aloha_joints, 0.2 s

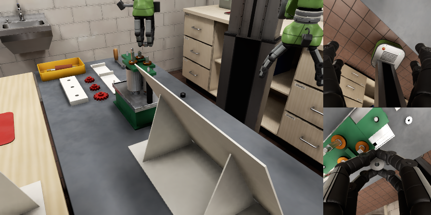R joints -8 7 83 18 127 138 -78, 566 -128 1094, -1 0 -100, -84 -55 1, 0, tips 19 -7 146, 18 5 146, -18 6 146, -18 -5 146. L joints 20 -19 79 57 110 159 -161, 455 337 1059, 0 0 -100, 32 -95 0, 126, tips 18 74 147, 18 -74 147, -18 -74 147, -18 74 147. Torso joints 832. Base. Camera 1182 472 1345, -65 -55 -52, -65 76 -1
[0.356, -0.330, 1.377, 0.992, 1.926, 2.774, -2.818, 1.00, 0.018, 0.074, 0.147, 0.018, -0.074, 0.147, -0.018, -0.074, 0.147, -0.018, 0.074, 0.147, -0.142, 0.118, 1.454, 0.309, 2.223, 2.414, -1.355, 0.00, 0.019, -0.007, 0.146, 0.018, 0.005, 0.146, -0.018, 0.006, 0.146, -0.018, -0.005, 0.146, 0.832, 0.000, 0.000, 0.000]

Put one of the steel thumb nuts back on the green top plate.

[0.357, -0.334, 1.397, 0.978, 1.918, 2.784, -2.827, 1.00, 0.018, 0.074, 0.147, 0.018, -0.074, 0.147, -0.018, -0.074, 0.147, -0.018, 0.074, 0.147, -0.179, 0.274, 1.364, 0.240, 2.244, 2.389, -1.614, 0.00, 0.019, 0.002, 0.142, 0.018, -0.010, 0.139, -0.018, -0.006, 0.140, -0.018, 0.007, 0.140, 0.829, 0.000, 0.000, 0.000]
